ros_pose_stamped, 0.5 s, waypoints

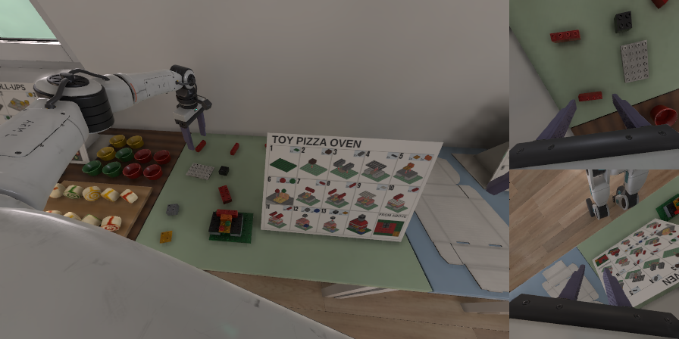R 400 -301 318, 0 0 -100, 46 89 0, 44. L 594 456 54, -1 8 -100, -100 -2 1, 87. Base. Head 20 50. Camera 143 26 534, 60 22 -77, 34 -94 0
right_pose: {position: {x: 0.3999, y: -0.3007, z: 0.3178}, orientation: {x: 0.237, y: 0.971, z: 0.000, w: 0.001}}
right_gripper: {position: 0.0444}
left_pose: {position: {x: 0.5942, y: 0.4559, z: 0.0537}, orientation: {x: -0.713, y: 0.699, z: 0.032, w: 0.027}}
left_gripper: {position: 0.0874}
base: {forward: 0.0000, left: 0.0000, turn_left: 0.000}
head: {pan: 0.351, tilt: 0.872}

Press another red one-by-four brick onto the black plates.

right_pose: {position: {x: 0.3998, y: -0.3009, z: 0.3179}, orientation: {x: 0.237, y: 0.971, z: -0.001, w: 0.000}}
left_pose: {position: {x: 0.6027, y: 0.4605, z: 0.0478}, orientation: {x: -0.712, y: 0.701, z: 0.032, w: 0.031}}
